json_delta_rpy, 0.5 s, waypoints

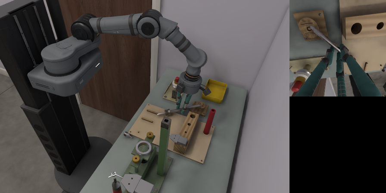R 561 190 25, -8 -5 -100, 52 -85 0, 23. Base. Camera 654 -574 805, -26 68 -68, 93 36 0

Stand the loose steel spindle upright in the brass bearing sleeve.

{"arm": {"position": {"x": -0.8, "y": -4.6, "z": 34.1}, "rotation": {"roll": 1.5, "pitch": 0.3, "yaw": 1.3}, "grip": 0.10}, "base": {"forward": 0.0, "left": -0.1, "turn_left": 0.0}}
